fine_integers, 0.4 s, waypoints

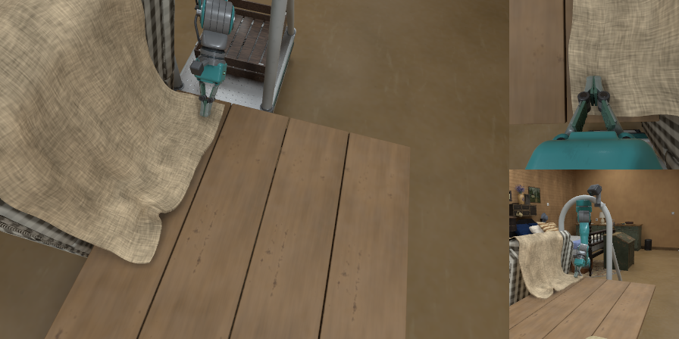R 847 177 838, 62 0 -79, 0 -100 0, 0. Camera 1294 416 1463, -44 -9 -89, -27 96 4
84745,17743,83780,29665,26,10287,0

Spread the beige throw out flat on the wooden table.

80703,17872,83738,29769,351,10300,0
